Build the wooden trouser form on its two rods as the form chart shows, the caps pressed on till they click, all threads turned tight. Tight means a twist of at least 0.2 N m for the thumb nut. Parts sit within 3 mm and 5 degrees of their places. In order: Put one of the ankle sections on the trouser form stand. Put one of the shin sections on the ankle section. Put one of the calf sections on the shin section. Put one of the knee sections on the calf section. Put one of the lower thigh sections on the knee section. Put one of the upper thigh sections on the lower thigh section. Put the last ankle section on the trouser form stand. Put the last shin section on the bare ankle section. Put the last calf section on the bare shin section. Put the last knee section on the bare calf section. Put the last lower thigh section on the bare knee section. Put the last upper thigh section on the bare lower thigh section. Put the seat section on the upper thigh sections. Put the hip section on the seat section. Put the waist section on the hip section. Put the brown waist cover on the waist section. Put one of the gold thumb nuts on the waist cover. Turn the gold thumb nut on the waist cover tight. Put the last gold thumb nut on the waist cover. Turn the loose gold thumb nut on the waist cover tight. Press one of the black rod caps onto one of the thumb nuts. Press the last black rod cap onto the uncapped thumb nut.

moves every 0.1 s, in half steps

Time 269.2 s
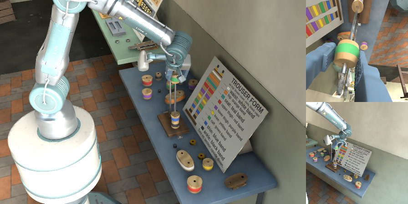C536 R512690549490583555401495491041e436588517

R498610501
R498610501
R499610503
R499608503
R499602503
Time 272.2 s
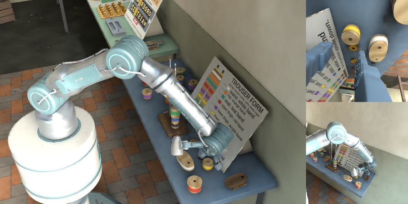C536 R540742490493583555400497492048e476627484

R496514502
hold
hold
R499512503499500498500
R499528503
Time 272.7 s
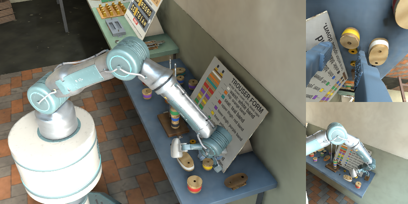C536 R540744490494584554400498492048e476628484

R498540505
R500540504
R498534505
R497522503
R497510503
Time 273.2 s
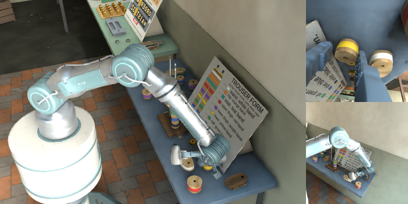C536 R540753491494584554400498492048e480634483

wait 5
R497496499
hold
hold
hold
R498496501500502500484
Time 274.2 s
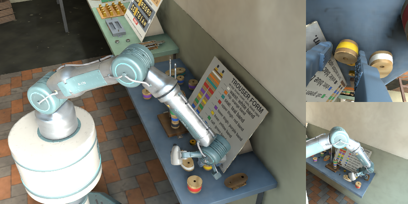C536 R540753491494584554400498492048e480634483

hold
hold
hold
hold
hold
R498482501500500500490
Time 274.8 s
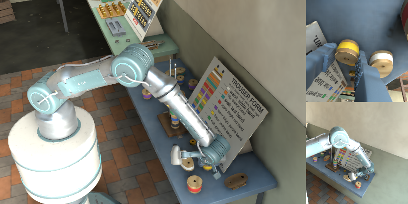C536 R540753491494584554400497493039e480633483

R496458502
R494430507499498498500
R489412516
R483400530500496500500
R473396547501494502500
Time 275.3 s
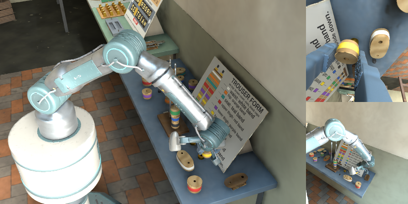C536 R539736494494584554400498492039e473621487

R467394558501494502500
R465394564500494500500
R464394566502492499500
R464394566503492501500
R464394566503492501500
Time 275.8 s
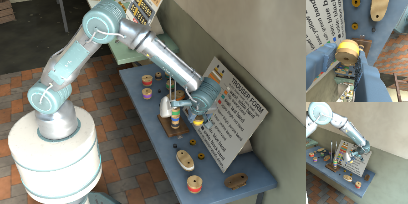C536 R530709510491584553401498486039e458603499

R464394566501492502500
R464394566501492502500
R463394565503492501500
R463394565503492501500
R464394566503492501500
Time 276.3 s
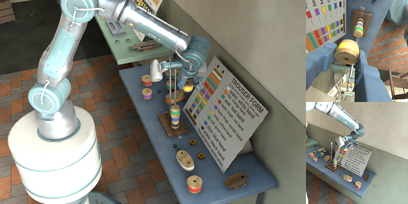C536 R521681527487584553402498480039e442591510

R464404571502494499500
R461420574502494499500
R463450573
R469482568
R480500548
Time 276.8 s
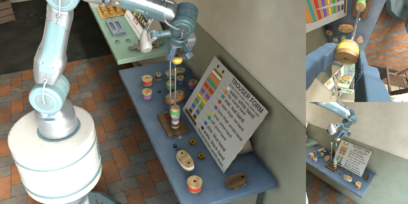C536 R513665546486584552403498476039e430586517

R488502523
hold
hold
hold
R500506500501500502500
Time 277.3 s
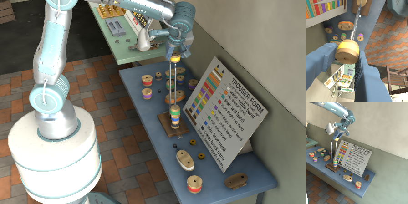C536 R511665548485584553403498476039e429585517

R501514497
R501520497
R497522499
R496532502
R498548501
